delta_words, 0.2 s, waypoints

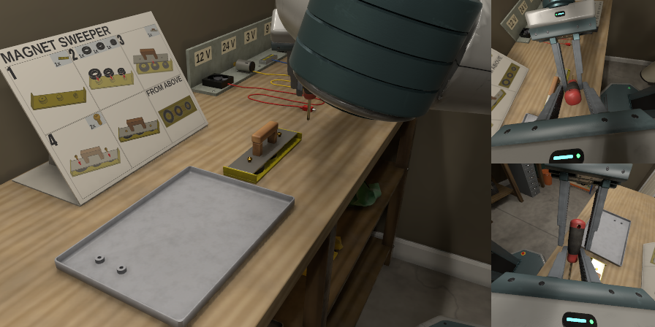R 121 293 836, -11 68 -72, -99 0 15, 28. L 119 272 817, 10 77 63, 99 0 -16, 50. Camera 473, 0 48 88, 100 0 0

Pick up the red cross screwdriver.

R right 0 close 28 L right 0 close 40
